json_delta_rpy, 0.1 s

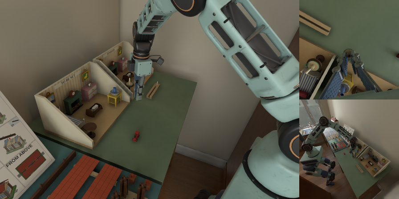R 578 -94 70, 1 0 -100, -91 41 -1, 11. Base. Camera 103 436 557, 50 -65 -58, -74 -66 10

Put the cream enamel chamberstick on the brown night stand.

{"arm": {"position": {"x": -1.0, "y": 15.8, "z": 6.3}, "rotation": {"roll": -0.2, "pitch": 0.1, "yaw": -7.4}, "grip": 0.07}}
